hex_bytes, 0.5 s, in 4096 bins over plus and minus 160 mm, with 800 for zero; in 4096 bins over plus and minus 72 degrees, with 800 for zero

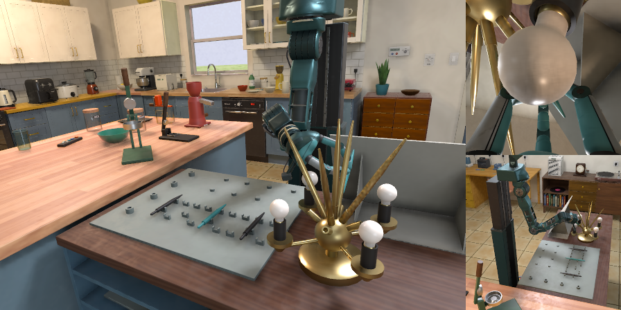R 269 289 708, 82 43 -38, 48 -16 86, 5, tips 0 -6 148, 16 9 153, -6 4 148. Base. Camera 481, -2 31 95, 100 6 0

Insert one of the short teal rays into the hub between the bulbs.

80C80887E80684479FCC9800800800800800800800800800800800800
